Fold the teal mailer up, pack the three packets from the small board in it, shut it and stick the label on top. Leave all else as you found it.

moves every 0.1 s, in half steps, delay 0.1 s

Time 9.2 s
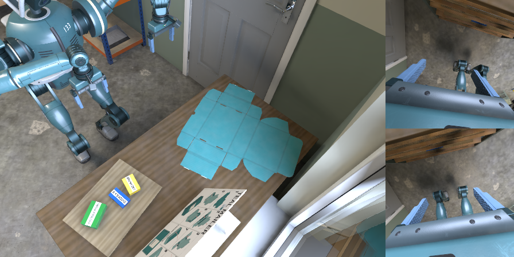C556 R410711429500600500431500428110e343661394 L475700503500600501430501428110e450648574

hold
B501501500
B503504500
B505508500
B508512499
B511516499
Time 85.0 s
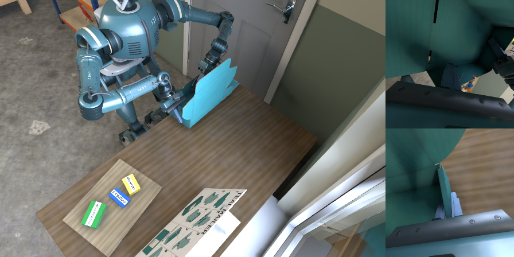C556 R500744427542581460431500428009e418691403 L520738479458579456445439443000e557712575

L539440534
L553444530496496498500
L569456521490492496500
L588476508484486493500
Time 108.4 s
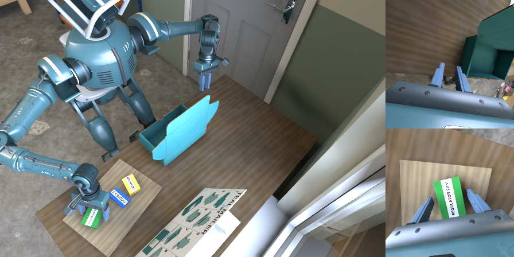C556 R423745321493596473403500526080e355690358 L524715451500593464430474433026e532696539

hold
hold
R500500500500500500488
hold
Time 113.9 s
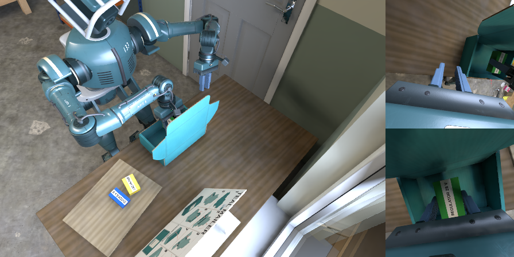C556 R492733406519596480428500431053e423683369 L524715452500593464430474433026e532696539

R502554498
R502544498
R500534498498500500510
R500518500
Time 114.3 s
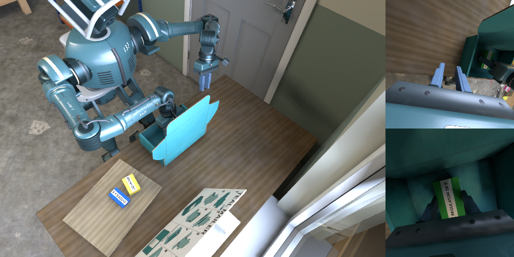C556 R492745406519596480428500431053e424688369 L524715452500593464430474433026e532696539

R500506502500500500510
hold
hold
hold
R498482500
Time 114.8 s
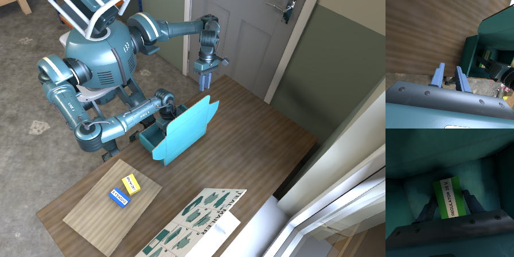C556 R492746406519596480428500431065e424688369 L524715451500593464430474433026e532696539

R498462502
R496442506
R494428506
R486420499
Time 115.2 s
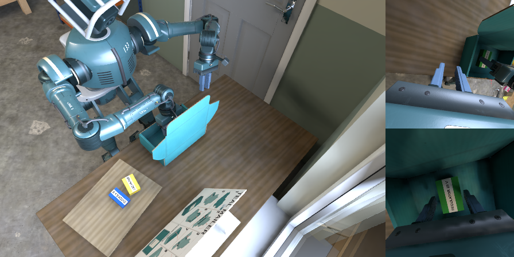C556 R492737407519596480428500431065e424683370 L524715451500593464430474433026e532696539

R476422489e478458491
R453446466e449468472
R432474441e420488455
R421490429e406502452
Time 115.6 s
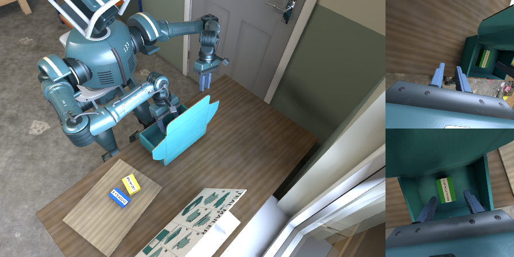C556 R484723402519596480428500431065e413677364 L524715452500593464430474433026e532696539

R419494427e400506458
R421500423
R427504417
R436512411500508500500
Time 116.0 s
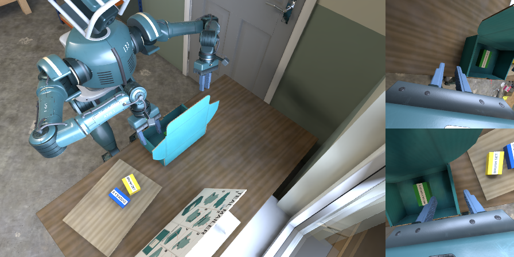C556 R466722385519596480428500431065e389679356 L524715452500593464430474433026e532696539

R446520406500514500503
R460526404500518502500
R472528407500518502500
R479526421500516500500e462510500
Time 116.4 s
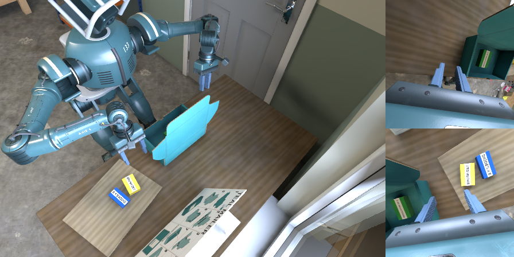C556 R455726364517596478421500439068e374684355 L524715452500593464430474433026e532696539

R485520437500514500500
R490514456498510500500
R493510470498506500500
R497504484
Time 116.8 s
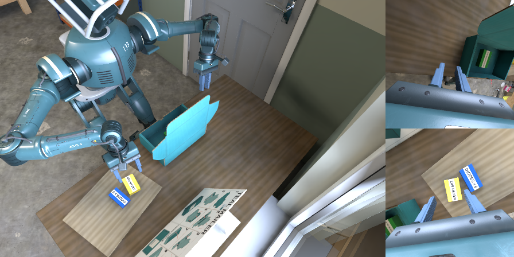C556 R452731352515596477416500446068e370686355 L524715451500593464430474433026e532696539

R498502496
hold
hold
R500518500500500500495
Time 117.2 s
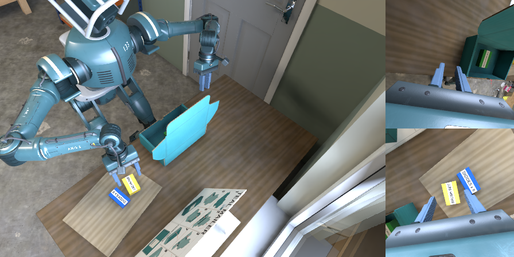C556 R452731351515596476415500447068e369686355 L524715452500593464430474433026e532696539

R502536498500502500491
R502546498
R500546498
R500542500
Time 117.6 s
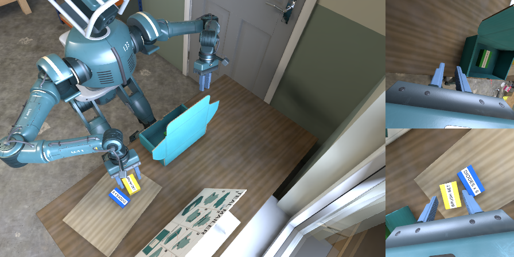C556 R452740350514596476415500448059e369689355 L524715452500593464430474433026e532696539

R500534500
R500518500
hold
hold
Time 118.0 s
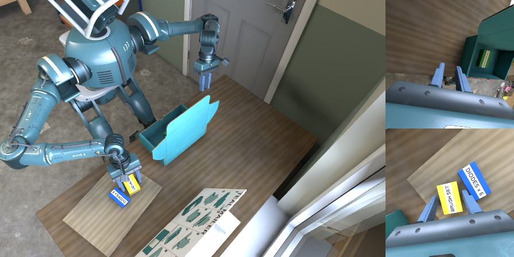C556 R452745350515596476415500448059e369691355 L524715451500593464430474433026e532696539

R500500500500500500487
hold
hold
hold
R500500500500500500487
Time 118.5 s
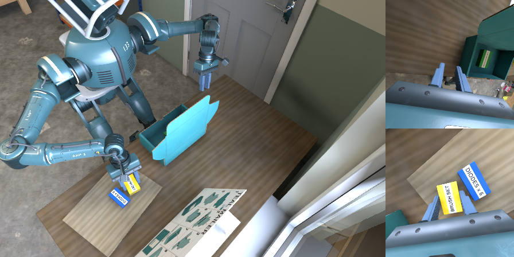C556 R452745350515596476415500448046e369691355 L524715451500593464430474433026e532696539

hold
hold
hold
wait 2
R500484500
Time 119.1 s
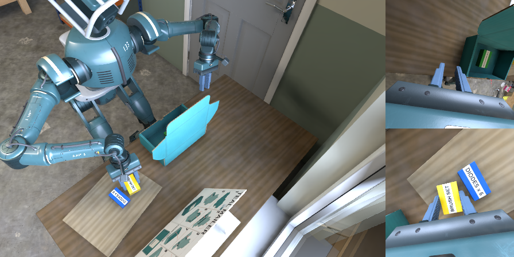C556 R452745350515596476415500448044e369691355 L524715451500593464430474433026e532696539

R500464500
R500446502e502472502
R502434504 Le500498500
R505430518500498500500
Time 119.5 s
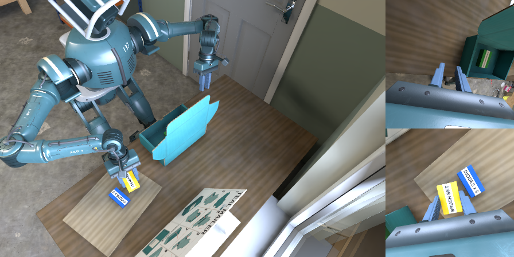C556 R452734351515596476415500448044e369686355 L524715451500593464430474433026e532696539

R508434538500496500500
R515452565500488502500
R523468585500480500500
R530484595502476500500
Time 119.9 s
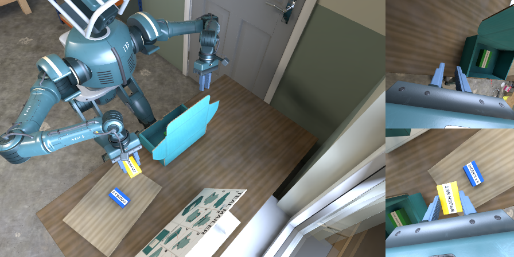C556 R455723364517596477420500440044e375681355 L524715452500593464430474433026e532695539

R536492598502478500500
R548496594500486500500
R558498588500492500500
R567500581e595484522
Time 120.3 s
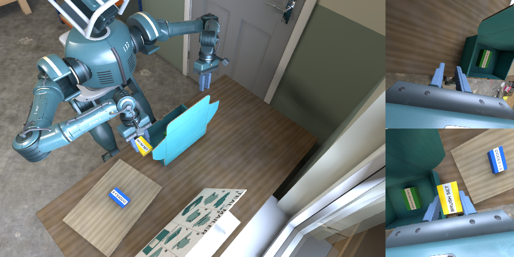C556 R466722384519596480427499431044e392679356 L524715452500593464430474433026e532695539

R573504575
R575504571
R577502569
R577502569
